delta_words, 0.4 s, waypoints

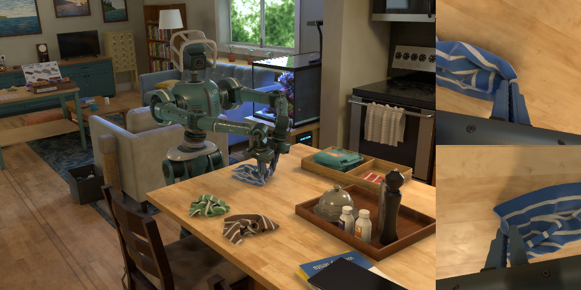R 163 771 1801, 5 97 22, -74 -11 66, 7. L 220 773 1867, -22 97 -8, 74 11 -67, 3. Base. Camera 843, -2 33 94, 100 5 0

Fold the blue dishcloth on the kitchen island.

R right 10 down 33 near 10 tipnear 1 tipright 1 close 7 L right 10 down 33 near 10 tipnear 1 tipright 1 close 2 B500500500
